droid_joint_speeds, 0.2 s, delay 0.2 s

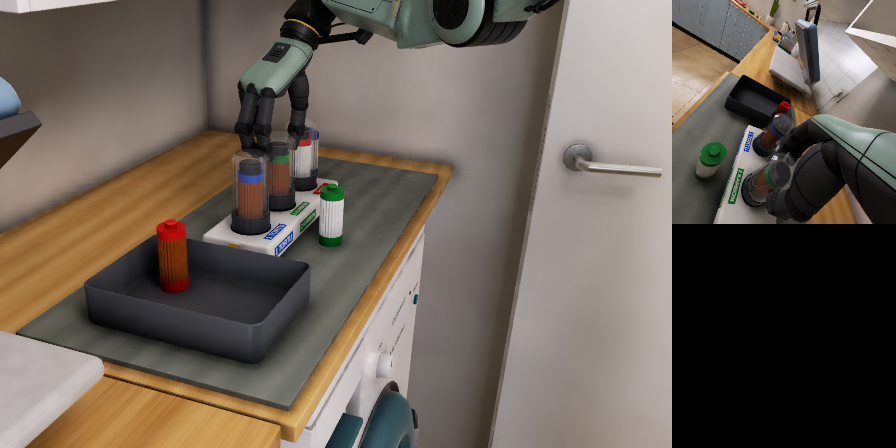R joints 14 47 46 37 -102 -101, 706 -34 149, 0 0 -100, -4 100 0, 52, tips 19 19 148, 32 91 150, 9 91 150, -14 51 67. Torso joints 825. Camera -35 692 474, 59 -70 -41, -75 -66 4

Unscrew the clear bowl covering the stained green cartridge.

[0.02, -0.50, 0.91, -0.12, 0.41, 1.22, 0.44, 0.005, 0.004, -0.001, -0.001, 0.010, -0.001, 0.000, -0.009, 0.001, 0.000, 0.001, 0.016, 0.000]
